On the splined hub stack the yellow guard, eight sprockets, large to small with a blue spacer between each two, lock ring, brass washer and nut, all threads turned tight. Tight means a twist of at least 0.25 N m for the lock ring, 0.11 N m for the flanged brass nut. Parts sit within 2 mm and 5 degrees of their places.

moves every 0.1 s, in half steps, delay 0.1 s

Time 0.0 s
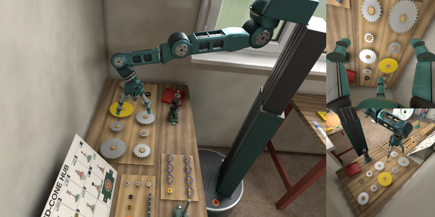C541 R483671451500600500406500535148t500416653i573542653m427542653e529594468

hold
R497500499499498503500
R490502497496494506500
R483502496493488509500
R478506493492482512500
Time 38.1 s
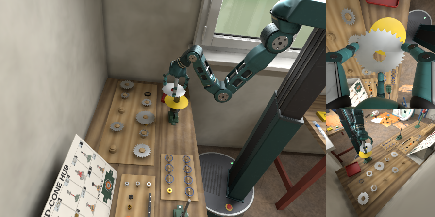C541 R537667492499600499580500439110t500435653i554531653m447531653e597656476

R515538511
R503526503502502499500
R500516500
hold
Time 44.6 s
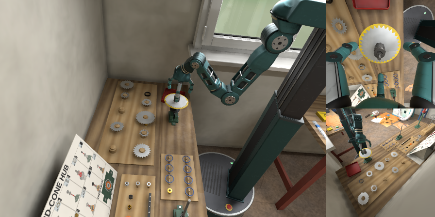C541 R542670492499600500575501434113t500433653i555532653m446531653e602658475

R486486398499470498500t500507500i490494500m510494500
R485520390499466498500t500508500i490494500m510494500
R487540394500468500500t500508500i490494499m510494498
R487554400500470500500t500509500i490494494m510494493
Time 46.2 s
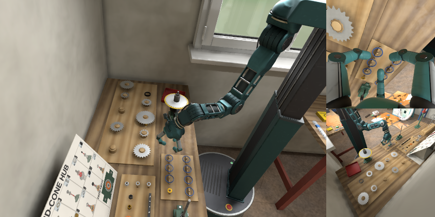C541 R532704418500600500600500496045t500468639i525515636m474515636e604656454

R498508490498498501500t500500498i503502501m497502501
R499502496
hold
hold
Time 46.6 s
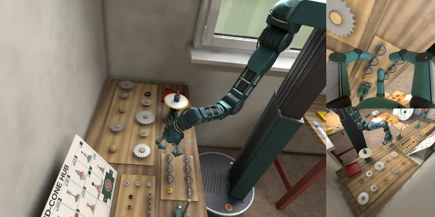C541 R532706416500600499600500498046t500468637i527515636m473516636e603656454

hold
hold
R501516497
R502534495
R504556494502498499500
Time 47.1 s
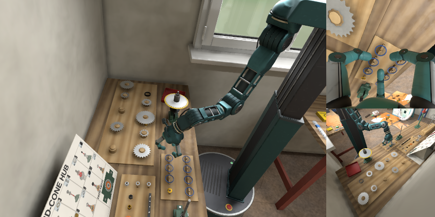C541 R532709416500600499600500498047t500468637i527516636m473516636e604656454

R504568494
R500564496
R499548498
R500528500
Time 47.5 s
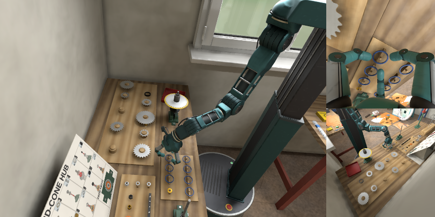C541 R533722415500600500600500499047t500468637i527516636m473516636e603656453

R500514500
hold
hold
hold
Rt500504499i495497500m505497500
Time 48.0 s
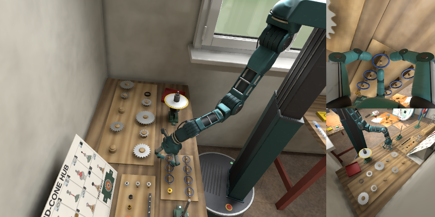C541 R533723415500600500600500499047t500468637i527516636m473516636e603656453

Rt500510499i490495500m509495500
Rt500510500i490494500m510494500
Rt500505500i495497500m505497500
Rt500501497i496498496m504498496
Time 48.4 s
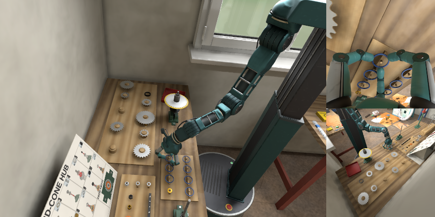C541 R532723415500600500600500499036t500474638i523513638m477513638e603656453

Ri495497495m504497495
Rt500502497i496498496m504498496
hold
Rt500503499i495497497m505497497
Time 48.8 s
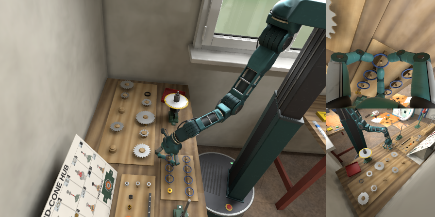C541 R532723415500600500600500499037t500473635i523513636m477513636e603656453

Ri494497497m506497497
Rt500504499i493496497m507496497
R500496500t500505498i493496496
R501486502i492495496m508495496
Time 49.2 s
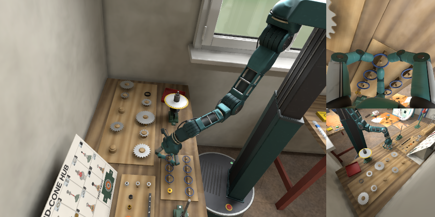C541 R533723415500600500600500499037t500473636i523513636m477513636e603656453

R501466502t500506497i491495495m509495495
R500446506
R502428523500506500500t500507496i490494494m510494494
R507420551500512500500
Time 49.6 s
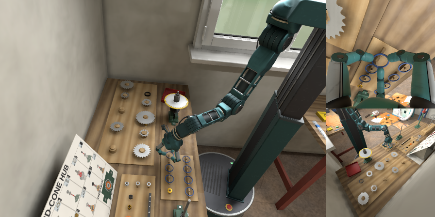C541 R533713416500600500600500497036t500473636i523513636m477513636e605657454

R509422578500516500500
R510430593502520499500
R510436599501522497500
R511438601501524497500
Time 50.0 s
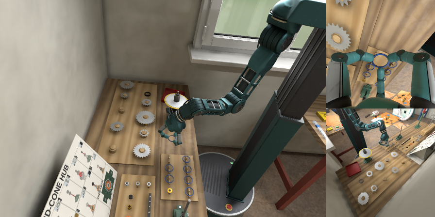C541 R535698434499600500599501484036t500473636i523513636m477513636e608659461

R512440603502526499500
R512440603502526499500
R512438603502528499500
R512438603502530499500
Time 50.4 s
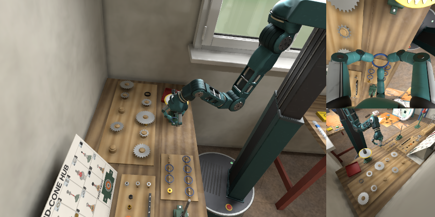C541 R537685455499600499594500466036t500473636i523513636m477513636e609660466

R511440601502530499500
R511440601501530497500
R511446605501532497500
R510458610502534499500
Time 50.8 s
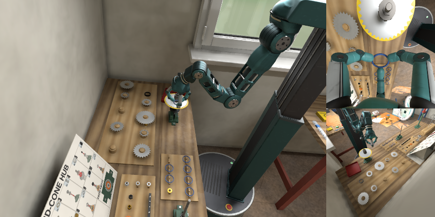C541 R540673476500600499585500447036t500473636i523513636m477513636e604659470

R510482603502532499500
R510512588502526499500
R507534562502518499500
R503542531502510499500
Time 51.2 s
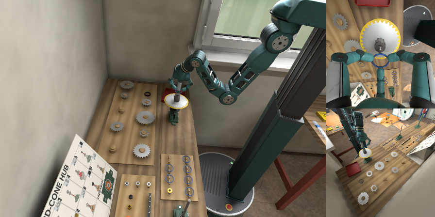C541 R542674494500600499573500432036t500473636i523513636m477513636e605659476

R500536511
R501524502
R501512502
hold
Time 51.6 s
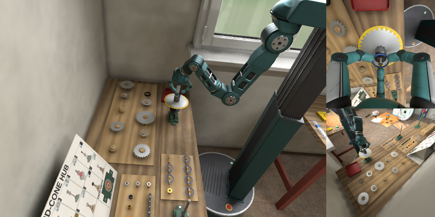C541 R542679495500600500572500431036t500473636i523513636m477513636e608660476

hold
hold
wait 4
R500502500496502501500
R500506500486502503500
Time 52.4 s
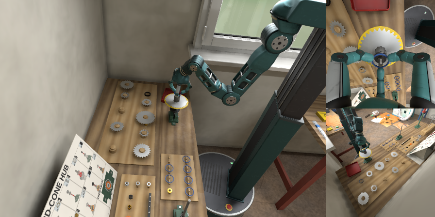C541 R542679495500600500572500431036t500473636i523513636m477513636e608660476

R501510502482502505500
R501512504484500504500
R501512502489500504500
R500510500
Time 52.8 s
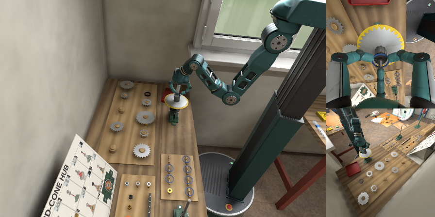C541 R542681495498600490571495430036t500473636i523513636m477513636e609660477

R501508502498500501500
R499506503
R499504503
hold
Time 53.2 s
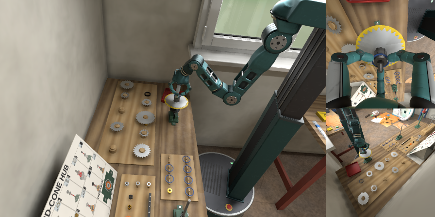C541 R542683495497599488571494430036t500473636i523513636m477513636e610660477

R501502502
R500502500
R499502498
R499502496
R499500496502500499500
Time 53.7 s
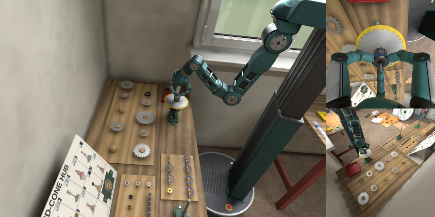C541 R542683495497599488571494430036t500473636i523513636m477513636e611660477

R499500498506500498500
R499500498512500498500
R499502498514500497500
R499504498512500498500
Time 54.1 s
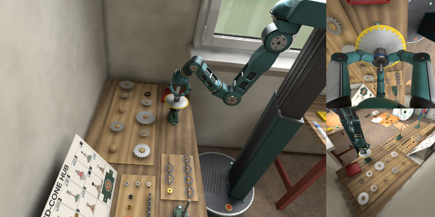C541 R542683495498600492571496430036t500473636i523513636m477513636e610660476

R500506500507500497500
R501510502
R501512502
R500512500
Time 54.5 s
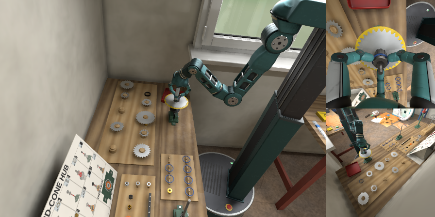C541 R542685495500600498571499430036t500473636i523513636m477513636e611660475

R500512500
R500512500
R500512500
R500512500
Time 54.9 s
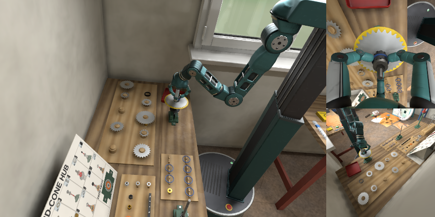C541 R542687495500600498571499430036t500473636i523513636m477513636e612661475

R500512500
R500512500
R500512500
R500512500
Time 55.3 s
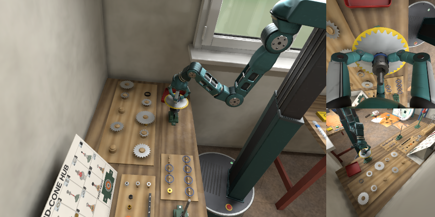C541 R542690495499600498571499430036t500473636i523513636m477513636e614661475

R500512500
hold
hold
hold
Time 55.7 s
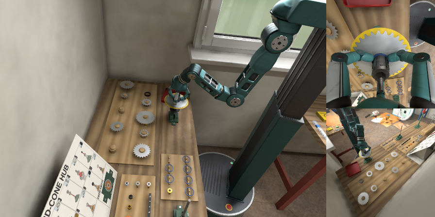C541 R542692495499600498571499430036t500473636i523513636m477513636e614661475

R500500500500502500500t500504498i494497497m506497497
Rt500501500i499500500m501500500
Rt500499500i501500500m499500500
R500498500500498500500t500498500i502501500m498501500
Rt500497500i503501500m497501500
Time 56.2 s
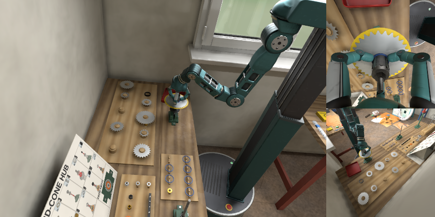C541 R542692495499600498571499429037t500473636i523513636m477513636e614661475

R500498500500502500500t500496500i504502500m496502500
R500492500500502500500
R500486500500498500500
R500478500
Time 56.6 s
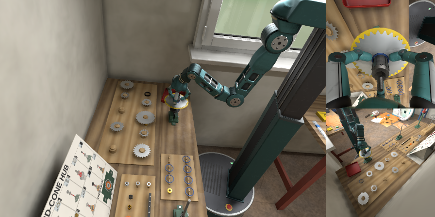C541 R542691495499600498571499429045t500469636i526515636m473515636e614661475

R500474500i501501500
R498480501
hold
hold
